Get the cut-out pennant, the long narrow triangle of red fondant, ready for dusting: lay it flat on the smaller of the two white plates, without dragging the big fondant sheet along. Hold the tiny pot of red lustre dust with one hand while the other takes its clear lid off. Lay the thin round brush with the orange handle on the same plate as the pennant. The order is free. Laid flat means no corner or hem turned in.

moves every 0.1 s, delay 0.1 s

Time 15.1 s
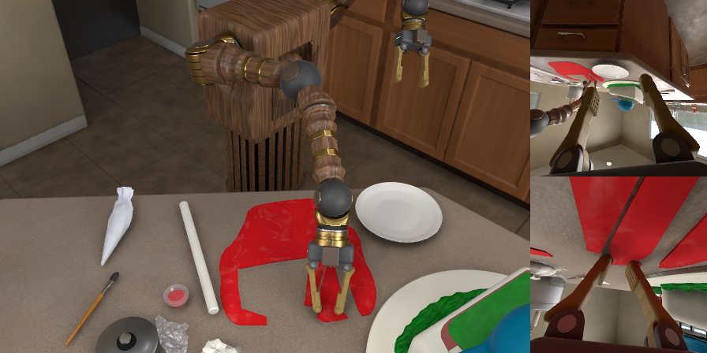C541 R529710389495578437599495487020e515640497 L594670538491568427595527513064e596601650

R492500502
R492500502500500499495
R492500502
R492500502
hold
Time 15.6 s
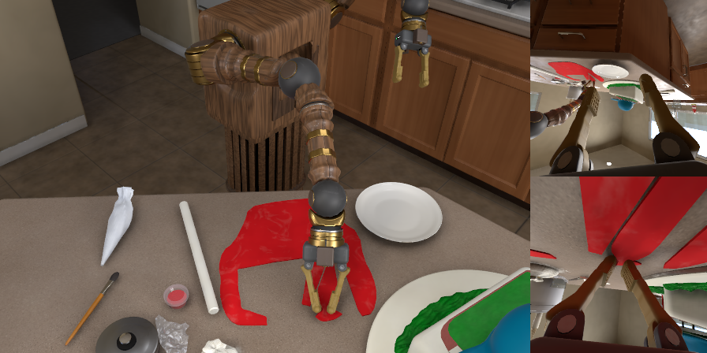C541 R527710389497578437599494487010e514639496 L594670538491568427595527513064e596601650

hold
hold
R496500502500500500495
R496500502500500500495
hold
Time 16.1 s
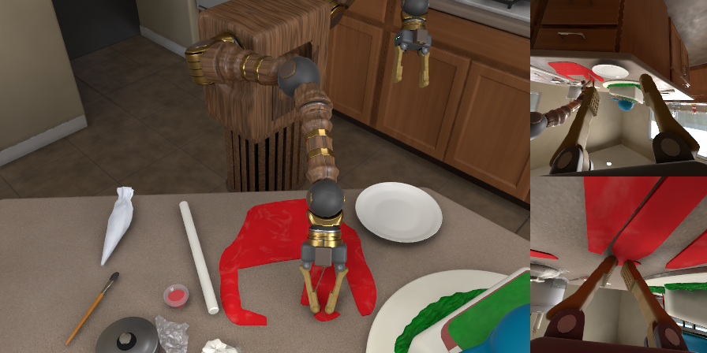C541 R526710389497578437599494487006e514638496 L594670538491568427595527513064e596601650

R496499502499500499505
R496499502499500499495
hold
R498500502500500500500
R497499502
